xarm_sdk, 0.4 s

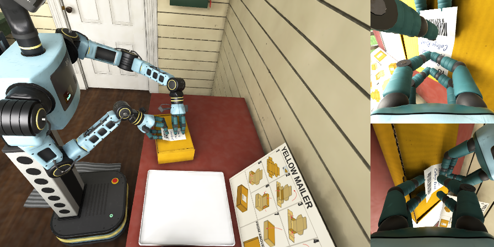R 466 -25 884, 75 4 -66, 66 4 75, 21, tips 18 -20 130, 19 17 131, -19 17 131, -19 -20 131. L 542 -15 871, 3 -58 -82, -5 81 -58, 0, tips 18 2 128, 19 -7 131, -19 -8 132, -19 1 128. Base. Camera 419 -695 1594, 15 70 -69, 99 -14 8
right.set_servo_cartesian([466.0, -25.2, 883.5, 131.6, 0.2, 93.6])
right.set_gripper_position(158)
right.move_thumb(18.4, -20.4, 130.4)
right.move_index(18.6, 16.6, 130.7)
right.move_middle(-18.6, 16.7, 130.5)
right.move_ring(-18.6, -20.1, 130.8)
left.set_servo_cartesian([541.7, -15.3, 870.8, -144.7, 0.0, -176.6])
left.set_gripper_position(0)
left.move_thumb(18.4, 2.3, 128.3)
left.move_index(18.6, -6.8, 131.4)
left.move_middle(-18.6, -8.3, 131.8)
left.move_ring(-18.6, 0.5, 128.2)
base.move(0.0, 0.0, 0.0)

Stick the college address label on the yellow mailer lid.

right.set_servo_cartesian([448.9, -26.4, 885.0, 131.9, 0.2, 93.7])
right.set_gripper_position(0)
right.move_thumb(18.4, -4.3, 125.3)
right.move_index(18.6, -5.3, 121.7)
right.move_middle(-18.6, -5.1, 121.6)
right.move_ring(-18.6, 3.8, 122.4)
left.set_servo_cartesian([541.9, -15.7, 865.1, -145.0, 0.0, -176.5])
left.move_thumb(18.3, -13.5, 119.4)
left.move_index(18.6, 25.1, 110.5)
left.move_middle(-18.6, 24.9, 109.7)
left.move_ring(-18.6, -24.1, 111.3)
